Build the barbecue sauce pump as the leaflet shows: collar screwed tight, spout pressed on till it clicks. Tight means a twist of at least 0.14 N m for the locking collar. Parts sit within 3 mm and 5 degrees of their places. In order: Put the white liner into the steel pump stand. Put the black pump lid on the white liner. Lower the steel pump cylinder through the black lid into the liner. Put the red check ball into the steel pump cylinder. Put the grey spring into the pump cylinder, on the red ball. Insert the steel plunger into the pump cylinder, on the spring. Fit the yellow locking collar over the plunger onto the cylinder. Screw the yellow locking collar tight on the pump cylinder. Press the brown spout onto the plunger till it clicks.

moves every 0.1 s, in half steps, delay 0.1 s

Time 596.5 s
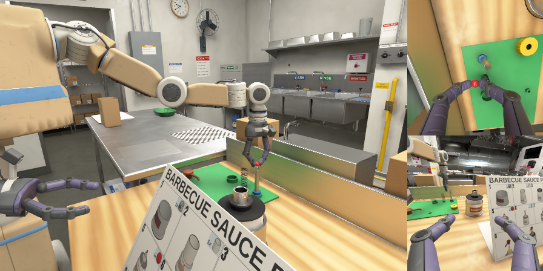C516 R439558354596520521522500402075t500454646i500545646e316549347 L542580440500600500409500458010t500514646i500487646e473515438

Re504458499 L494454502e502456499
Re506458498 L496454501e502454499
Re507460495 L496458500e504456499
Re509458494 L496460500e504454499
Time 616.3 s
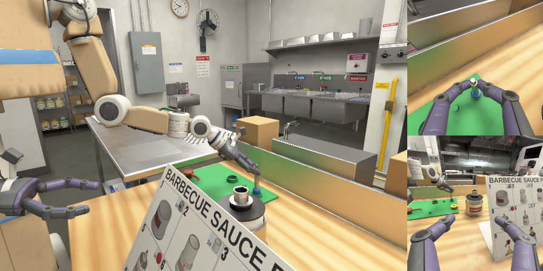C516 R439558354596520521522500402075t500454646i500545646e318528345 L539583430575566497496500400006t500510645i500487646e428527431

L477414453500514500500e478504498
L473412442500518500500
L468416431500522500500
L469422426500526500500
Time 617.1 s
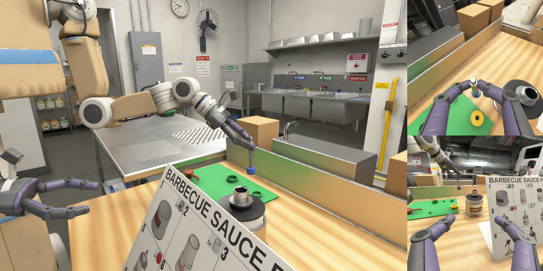C516 R439558354596520521522500402075t500454646i500545646e318528345 L528551403571566477468500405006t500510645i500487646e421528425

L460462406500522500500
L459470402500522500500e505500502
L462484416500516500500e508502510
L470498436498510501500e508502514
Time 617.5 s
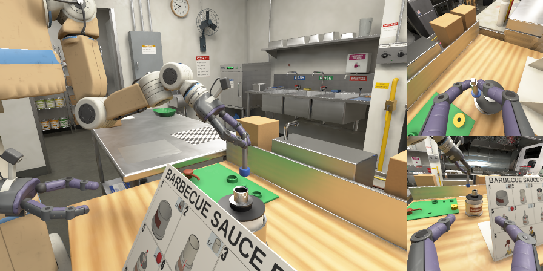C516 R439558354596520521522500402075t500454646i500545646e318528345 L521543385567567466455500411006t500510645i500487646e421528422

L479504459e506500510
L491502482e503500503
Le501500497
hold
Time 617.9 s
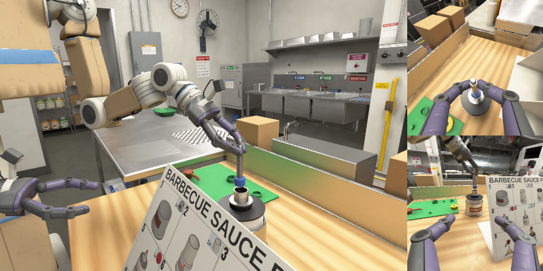C516 R439558354596520521522500402075t500454646i500545646e318528345 L516543373564567462449500414006t500510645i500487646e422528425

hold
L499498496506500498500
L500504494509500496500
L499514498
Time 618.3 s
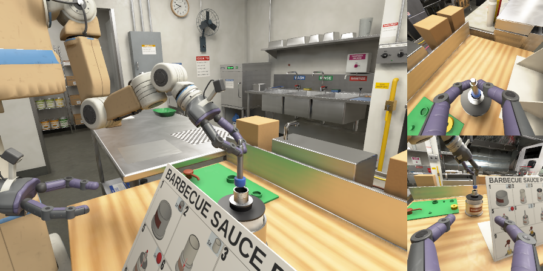C516 R439558354596520521522500402075t500454646i500545646e318528345 L517544372564567463449501414006t500510645i500487646e423528426

L496520501t500469480i500549460
L494530500
L496542500
L496554501
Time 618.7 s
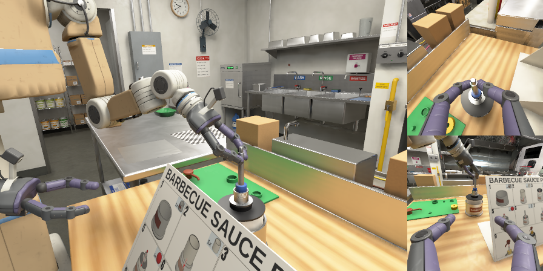C516 R439558354596520521522500402075t500454646i500545646e318528345 L517548372565567464449504414006t500510645i500487646e424528429

L496558501
L498548501503500501500
L498532501
L498522501
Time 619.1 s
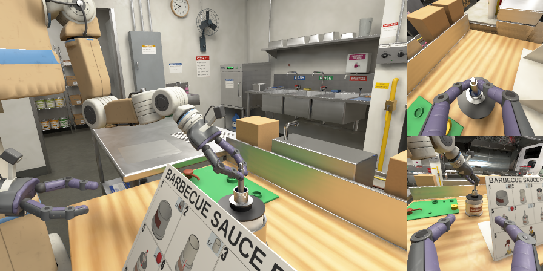C516 R439558354596520521522500402075t500454646i500545646e318528345 L517557372565567464449504414006t500510645i500487646e422528429

L496518501
hold
hold
hold
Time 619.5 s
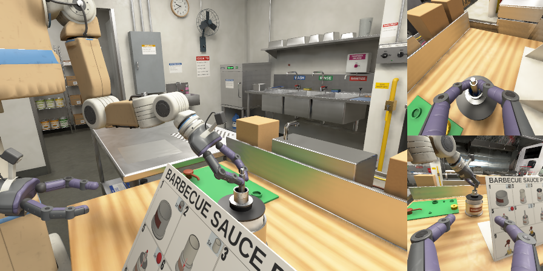C516 R439558354596520521522500402075t500454646i500545646e318528345 L517560372566567465449505414006t500510645i500487646e422528429

hold
R498498501 L496502501t500483492i500529485
L496498501t500501500i500501500
Lt500502500i500498500
L494496502t500503500i500496500
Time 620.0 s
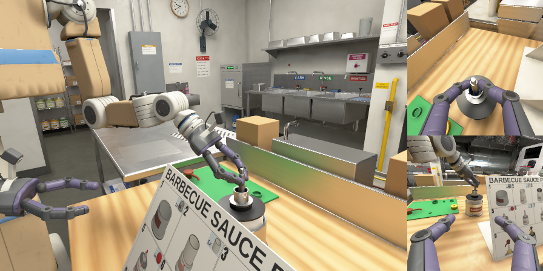C516 R439558354596520521522500402075t500454646i500545646e318528345 L517560372565567465449504414009t500512645i500486647e422528429

L480480510t500510500i500491500
L465466520t500525500i500477499
L458472534500498500500t500527501i500476500
L459490549500494500500t500518501e463504536
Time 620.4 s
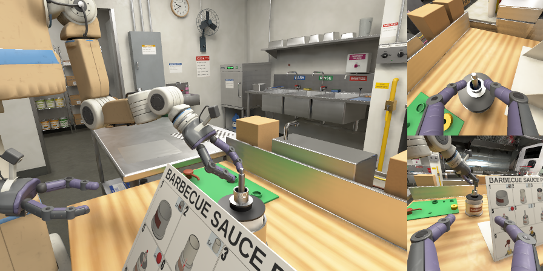C516 R439558354596520521522500402075t500454646i500545646e318528345 L514557374565567465449504414031t500524646i500476647e419529431

L469522562499490503500t500507500i500492500e459502538
L478550569500486504500
L484564573500482504500
L486570574500480504500
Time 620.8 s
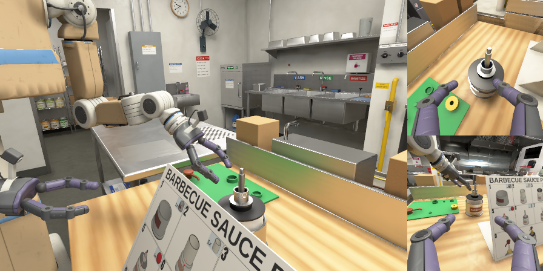C516 R439558354596520521522500402075t500454646i500545646e318528345 L507563388566569470457503410065t500542646i500459647e410529438

L488572572500480504500
L489572569500482504500
L491574568500482504500
L494570561499484503500
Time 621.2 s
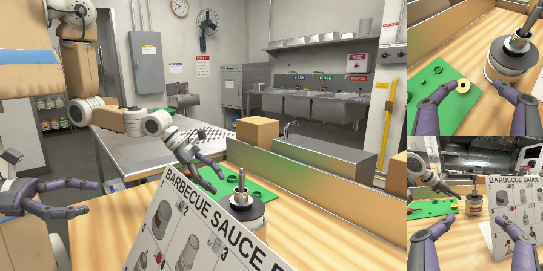C516 R439558354596520521522500402075t500454646i500545646e318528345 L504580404567571479469501405066t500542646i500459647e403529442

L498558544499490503500
L500542526
L501522513500498500500
hold
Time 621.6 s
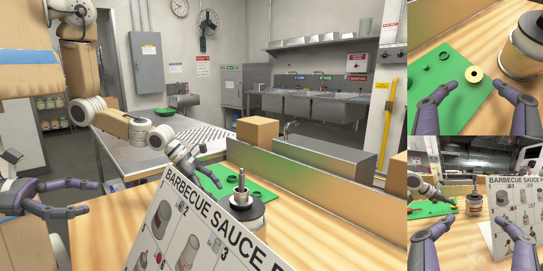C516 R439558354596520521522500402075t500454646i500545646e318528345 L504592412567572483475500403066t500542646i500459647e403529443

hold
L497496499
L499500498
L511514496
L525526492503500501500
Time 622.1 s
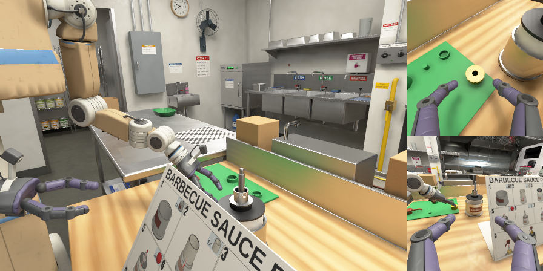C516 R439558354596520521522500402075t500454646i500545646e318528345 L505592412568572483476500403066t500542646i500459647e404529443

L529532493
L527530492
L521524494
L515516494
